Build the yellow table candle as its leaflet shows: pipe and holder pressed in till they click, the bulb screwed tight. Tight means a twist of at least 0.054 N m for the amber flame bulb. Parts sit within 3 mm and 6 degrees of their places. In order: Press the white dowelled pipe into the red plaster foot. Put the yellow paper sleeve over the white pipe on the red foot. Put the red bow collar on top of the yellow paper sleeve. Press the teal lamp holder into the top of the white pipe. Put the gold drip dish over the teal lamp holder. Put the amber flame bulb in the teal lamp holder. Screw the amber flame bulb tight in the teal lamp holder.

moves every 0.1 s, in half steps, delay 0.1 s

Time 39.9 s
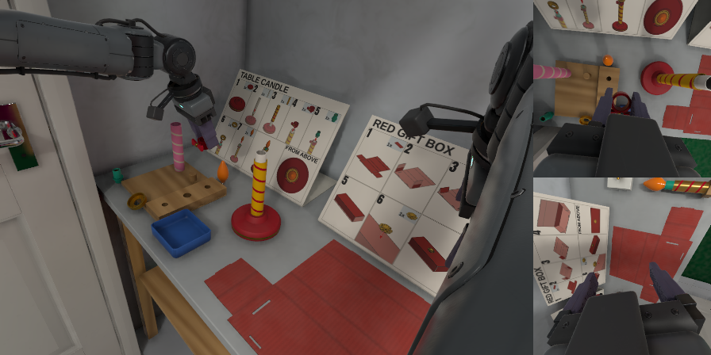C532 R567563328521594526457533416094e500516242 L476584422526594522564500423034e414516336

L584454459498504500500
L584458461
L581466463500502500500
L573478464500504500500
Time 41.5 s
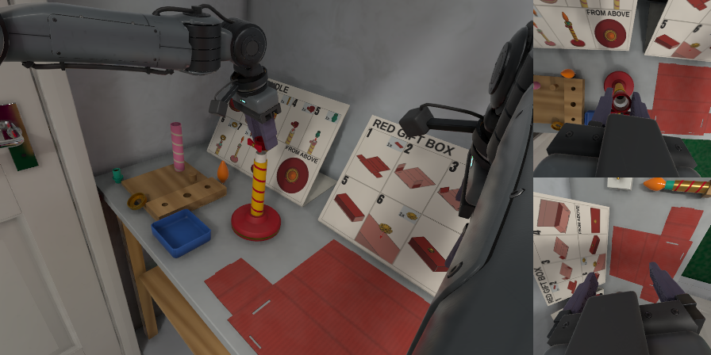C532 R566563328521594526457533416094e500516242 L505579408526594520562500421034e418516344

L500516500
L500512500
L500510500
hold
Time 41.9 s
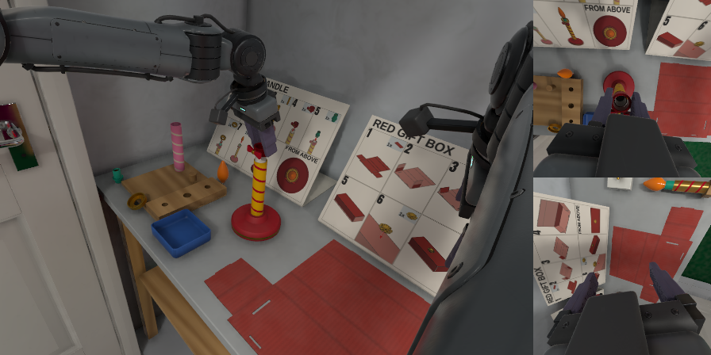C532 R567563328521594526457533416094e500516242 L505582408526594521562500421034e419516344

hold
hold
L500508500
L500516500
L500518500
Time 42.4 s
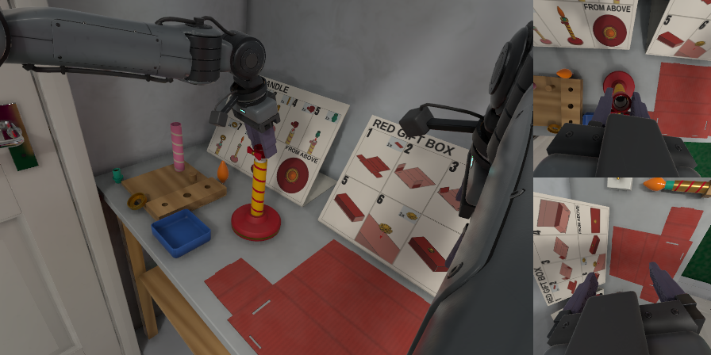C532 R567563328521594526457533416094e500516242 L505583408526594521562500421034e419516345

L500516500
hold
L500502500
hold
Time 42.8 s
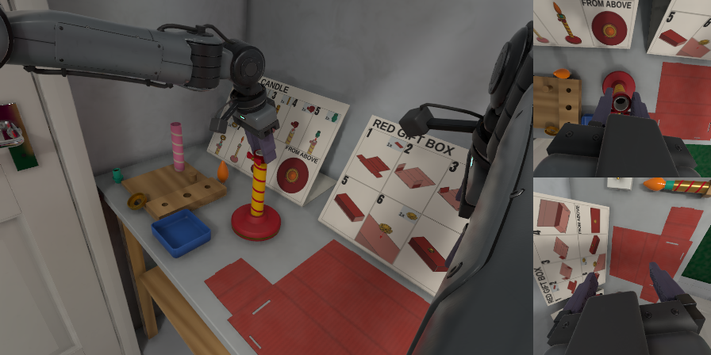C532 R566563328521594526457533416094e500516242 L505586408526594521562500421034e419516345

hold
L500502500500500502518
hold
hold
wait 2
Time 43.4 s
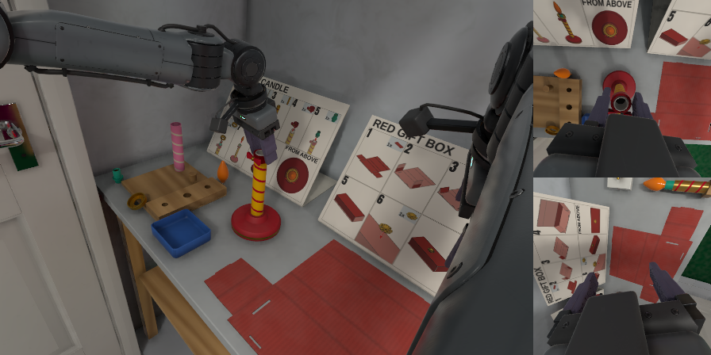C532 R567563328521594526457533416094e500516242 L505586408525595521562500421052e419516345

hold
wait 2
L494484498500494498500
L486464495500486498500
L473444492502476500500
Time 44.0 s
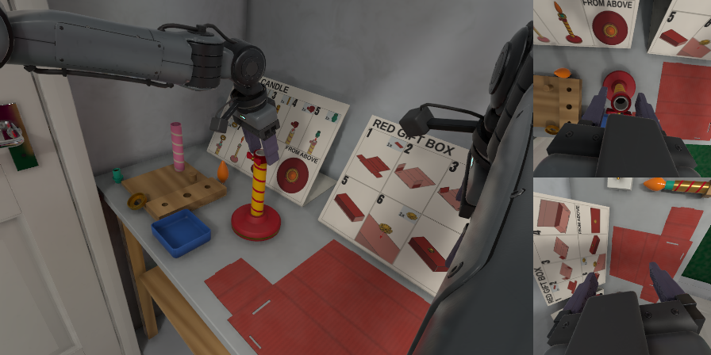C532 R567563328521594526457533416094e500516242 L504583408526594522565500424052e417516344

L460430493504470500500
L444426497504466500500
L432432502504464500490
L419446509504462500500
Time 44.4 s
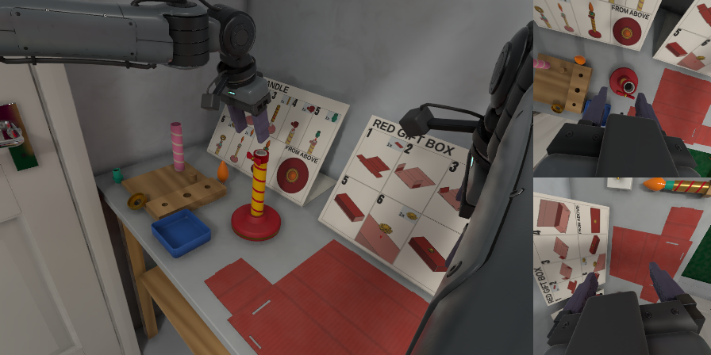C532 R567563328521594526457533416094e500516242 L494568407520594529581502441052e403515346

L410462517504462500500
L404478524504462500500
L401492528504462500500
L403504530504462500500
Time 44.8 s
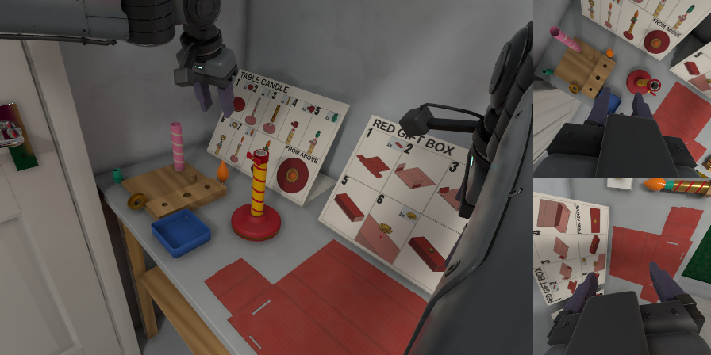C532 R566563328521594526457533416094e500516242 L474561411510593537594503466042e388510349

L405514534504462500500
L407522534504464500500
L407530534504464500500
L411536537506462500500
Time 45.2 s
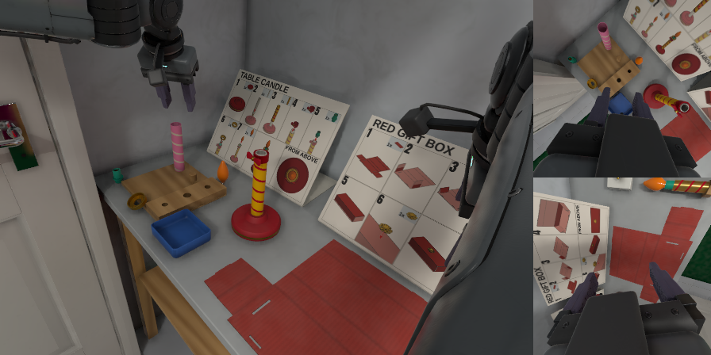C532 R566563328521594526457533416094e500516242 L456563417501592540600503491042e383508344

L415538537506462500500
L417542537504464500500
L419548535504464500500
L421552536504462500500
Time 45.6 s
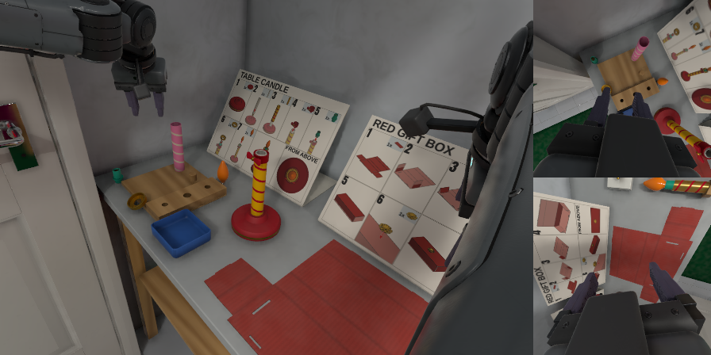C532 R566563328521594526457533416094e500516242 L436572425489590542598503519042e386509336

L425554536504464500500
L429558536506464500500
L433562537506464500500
L441566535504464500500
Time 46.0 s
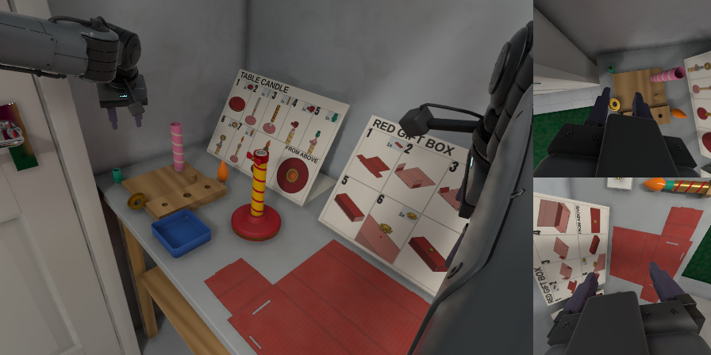C532 R567563328521594526457533416094e500516242 L419584433477589540589502546042e394512335

L451564530504466498500
L466550523504474498500
L479536516502484500500
L491518509500492500500
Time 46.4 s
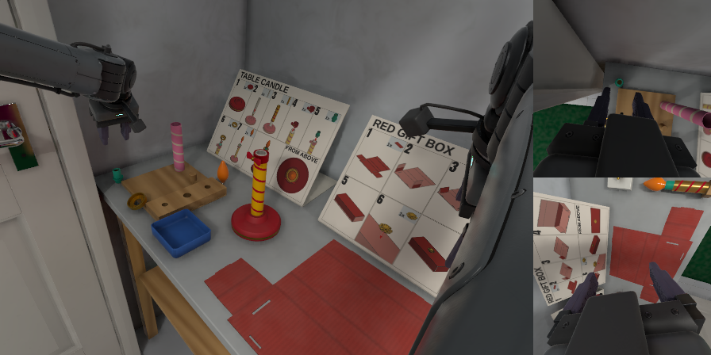C532 R567563328521594526457533416094e500516242 L407599440468588535574500568042e404515343

hold
hold
R500502500
R500510500e500510500 L500510500e494508501
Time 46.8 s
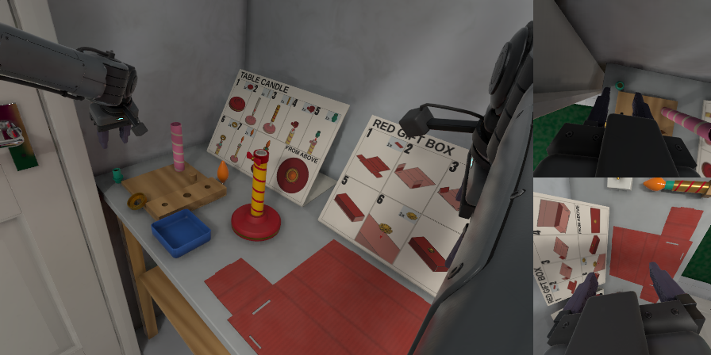C532 R567563328521594526457533416094e500516242 L407600441468588534572500569042e404515344

R500526500e500526500 L500526500e494526501
R500540500e500540500 L500540500e500538502
R500548500e502542498 L502548500e504542502
R500548500e502540498 L500550500e504542502
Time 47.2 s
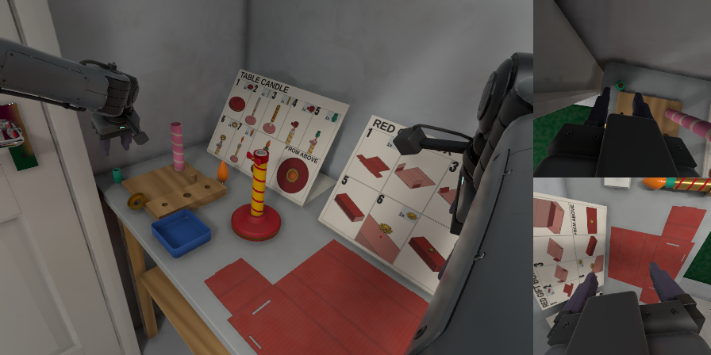C532 R567572328521594526457533416094e500523242 L407609441468588534572500569042e404522345

R500542500e500540500 L500542500e500540500
R500530500e498540502 L500530500e496540498
R500514500e498526502 Le494524496
R500502500
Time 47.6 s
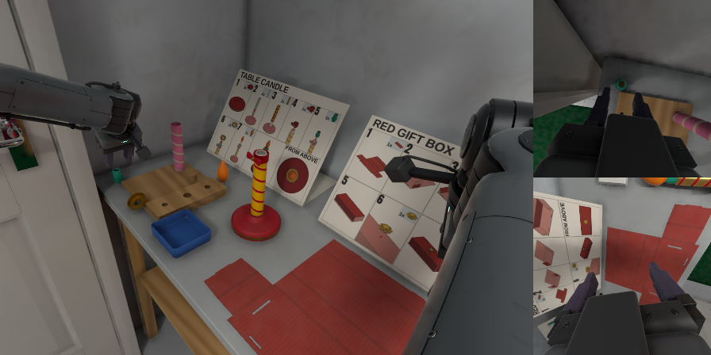C532 R567578328521594526457533416094e500530242 L407615441468588534572500569042e404529344

hold
hold
hold
L494514503
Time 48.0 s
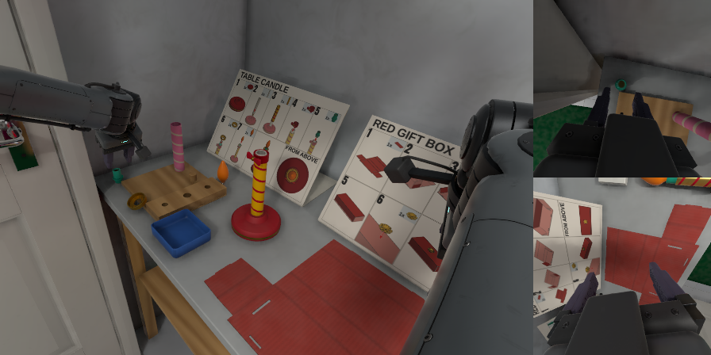C532 R567578328521594526457533416094e500531242 L407615441468588534572500569042e404530344

L487530509500498502500
L483542517
L482550521
L485542517
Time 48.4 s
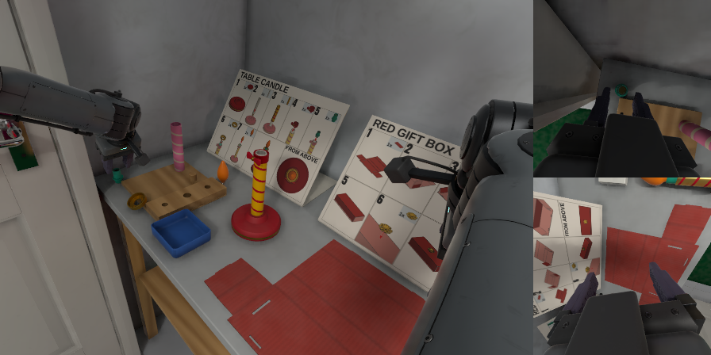C532 R567578328521594526457533416094e500531242 L403624444466588534571500570042e407530350

L489528511
L494516505
hold
hold
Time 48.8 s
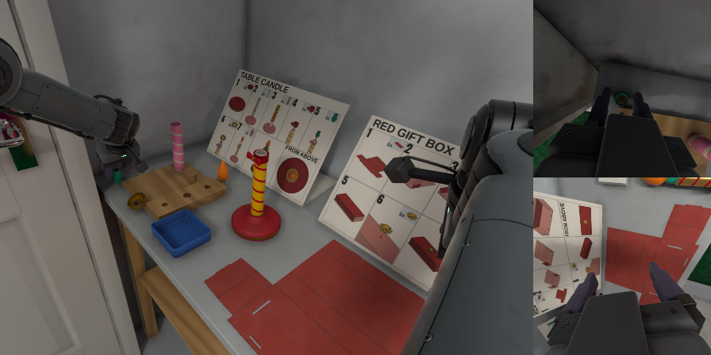C532 R567578328521594526457533416094e500531242 L402628446466588534572500570042e408530354

L500500498500500500468
hold
L500500500
hold
hold
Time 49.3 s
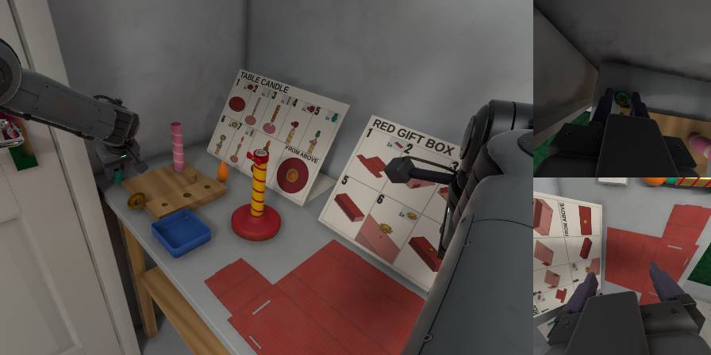C532 R567578328521594526457533416094e500531242 L402628446466588534572500570020e408530354

hold
hold
hold
L502484500500504500500
L506466499500510500500
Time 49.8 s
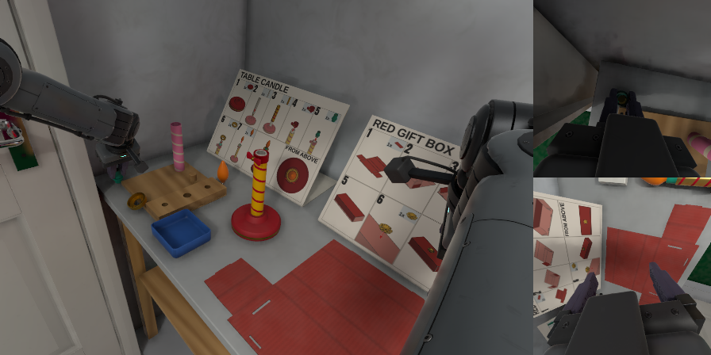C532 R567578328521594526457533416094e500531242 L402627446467588535572500569019e408530353

L519450494500520500500
L537438489500528500500
L551436484500532500500
L562438481500534500500
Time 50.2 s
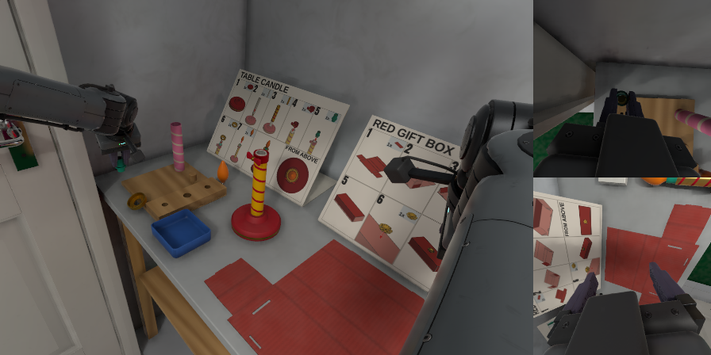C532 R567578328521594526457533416094e500531242 L409614443474588540584500554019e401529343

L566440477500536500500
L568442478500536500500e464490473
L570444478500534500500
L572446476500536500500
